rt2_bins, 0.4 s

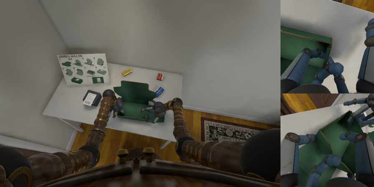R 502 -86 38, -1 77 -64, 100 1 0, 174, tips 0 -65 179, 67 0 179, 0 129 168, 26 0 114. L 550 153 39, 1 -12 -99, -71 70 -9, 98, tips 0 146 157, 15 -4 170, -3 28 110, -17 -7 182. Base. Camera 95 -5 1141, 48 -3 -88, -6 -100 0

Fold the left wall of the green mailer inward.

0 128 128 128 128 128 128 56 128 137 127 128 128 128 128 128 128 128 128 128 128 128 126 130 128 129 119 128 128 128 128 128 128 133 127 127 128 128 128 128 128 128
